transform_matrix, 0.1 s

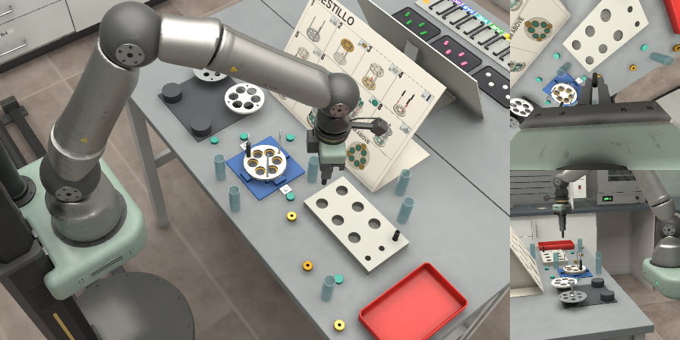R 468 -282 1025, 1 -1 -100, -58 -82 0, 10. Base. Camera -67 -767 2004, 35 47 -81, 81 -59 0
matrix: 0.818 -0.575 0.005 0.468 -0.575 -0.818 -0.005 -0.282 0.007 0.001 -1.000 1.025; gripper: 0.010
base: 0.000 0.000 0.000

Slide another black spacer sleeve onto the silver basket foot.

matrix: 0.818 -0.575 -0.002 0.454 -0.575 -0.818 0.000 -0.232 -0.001 0.001 -1.000 1.034; gripper: 0.007
